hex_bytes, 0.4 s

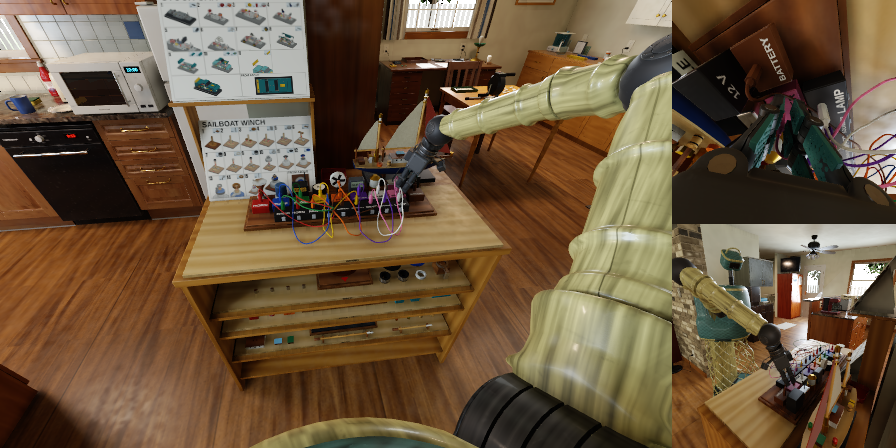R 244 522 859, -30 93 20, -54 1 -84, 11. Base. Head -29 39. Camera 620, 0 64 77, 100 0 0

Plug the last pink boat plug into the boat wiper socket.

8157F9825800800800FF3800800800800800
